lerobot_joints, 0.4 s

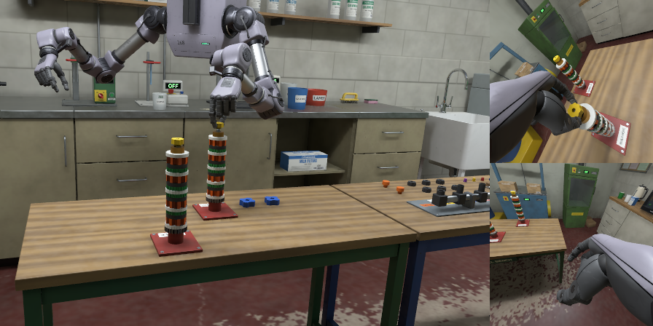R joints 13 45 115 73 -82 16, 483 -317 323, -18 42 -89, 95 31 -5, 40, tips 15 9 124, 24 84 126, 5 43 74, -11 40 66, -27 38 59. L joints 11 27 117 17 -91 20, 504 394 283, -1 1 -100, -98 -18 0, 12, tips 15 -28 124, 22 -64 125, 5 -45 63, -12 -43 56, -28 -40 51. Torso joints 622. Base. Camera 1645 1095 493, -86 -46 -24, -48 88 6
{"right_j1.pos": 13.3, "right_j2.pos": 44.9, "right_j3.pos": 115.3, "right_j4.pos": 72.7, "right_j5.pos": -82.4, "right_j6.pos": 16.1, "right_grip.pos": 42, "right_thumb_x.pos": 15.2, "right_thumb_y.pos": 8.6, "right_thumb_z.pos": 124.3, "right_index_x.pos": 23.8, "right_index_y.pos": 83.7, "right_index_z.pos": 125.5, "right_middle_x.pos": 5.0, "right_middle_y.pos": 43.2, "right_middle_z.pos": 74.1, "right_ring_x.pos": -11.3, "right_ring_y.pos": 40.0, "right_ring_z.pos": 65.8, "right_little_x.pos": -27.1, "right_little_y.pos": 37.7, "right_little_z.pos": 59.4, "left_j1.pos": 11.3, "left_j2.pos": 26.7, "left_j3.pos": 116.9, "left_j4.pos": 17.3, "left_j5.pos": -90.9, "left_j6.pos": 19.6, "left_grip.pos": 12, "left_thumb_x.pos": 15.1, "left_thumb_y.pos": -27.6, "left_thumb_z.pos": 124.2, "left_index_x.pos": 22.0, "left_index_y.pos": -64.0, "left_index_z.pos": 125.5, "left_middle_x.pos": 5.0, "left_middle_y.pos": -44.6, "left_middle_z.pos": 63.0, "left_ring_x.pos": -11.7, "left_ring_y.pos": -42.6, "left_ring_z.pos": 55.9, "left_little_x.pos": -27.7, "left_little_y.pos": -40.1, "left_little_z.pos": 51.2, "t1.pos": 622.3, "forward.pos": 0.0, "left.pos": 0.0, "turn_left.pos": 0.0}

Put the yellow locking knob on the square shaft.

{"right_j1.pos": 13.3, "right_j2.pos": 45.0, "right_j3.pos": 115.3, "right_j4.pos": 72.7, "right_j5.pos": -82.4, "right_j6.pos": 16.1, "right_grip.pos": 41, "right_thumb_x.pos": 15.1, "right_thumb_y.pos": 8.7, "right_thumb_z.pos": 124.3, "right_index_x.pos": 23.3, "right_index_y.pos": 83.9, "right_index_z.pos": 125.5, "right_middle_x.pos": 5.0, "right_middle_y.pos": 43.3, "right_middle_z.pos": 73.4, "right_ring_x.pos": -11.4, "right_ring_y.pos": 40.4, "right_ring_z.pos": 66.0, "right_little_x.pos": -27.1, "right_little_y.pos": 37.7, "right_little_z.pos": 59.4, "left_j1.pos": 15.1, "left_j2.pos": 43.2, "left_j3.pos": 107.1, "left_j4.pos": 64.8, "left_j5.pos": -84.0, "left_j6.pos": -25.5, "left_grip.pos": 0, "left_thumb_x.pos": 17.3, "left_thumb_y.pos": -45.4, "left_thumb_z.pos": 119.2, "left_index_x.pos": 20.0, "left_index_y.pos": -46.1, "left_index_z.pos": 119.2, "left_middle_x.pos": 5.0, "left_middle_y.pos": -44.1, "left_middle_z.pos": 63.7, "left_ring_x.pos": -11.6, "left_ring_y.pos": -42.7, "left_ring_z.pos": 55.8, "left_little_x.pos": -27.4, "left_little_y.pos": -39.7, "left_little_z.pos": 50.5, "t1.pos": 622.2, "forward.pos": 0.0, "left.pos": 0.0, "turn_left.pos": 0.0}
